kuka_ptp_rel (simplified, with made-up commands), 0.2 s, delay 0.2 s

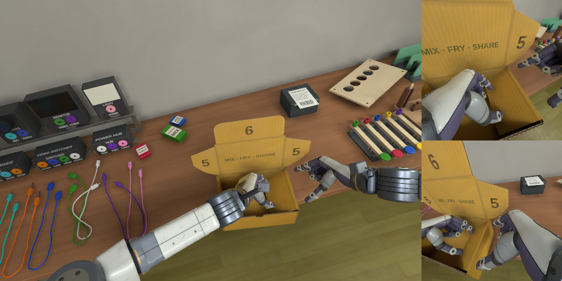R joints 75 43 -84 119 40 -47 109, 532 9 105, 3 72 -70, 100 -3 0, 61, tips 15 -7 124, 15 96 127, 6 44 74, -10 40 66, -22 39 59. L joints 88 58 -103 118 52 -32 92, 536 105 59, -2 -62 -79, -100 2 1, 34, tips 15 -13 124, 15 -80 126, 6 -43 74, -10 -41 66, -22 -39 59. Torso joints 589. Base. Camera 161 218 736, 68 5 -73, -8 -99 -14

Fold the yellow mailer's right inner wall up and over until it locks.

R: PTP_REL {A1 -4.94, A2 -0.29, A3 -0.31, A4 -1.14, A5 -5.89, A6 2.24, A7 1.09}
R: GRIP(55.4)
R: SET_thumb({thumb_x 0.0, thumb_y 6.3, thumb_z 0.5})
R: SET_index({index_x 0.1, index_y -6.8, index_z 0.6})
L: PTP_REL {A1 -0.12, A2 -0.19, A3 0.05, A4 -0.09, A5 -0.18, A6 -0.07, A7 0.17}
L: GRIP(33.6)
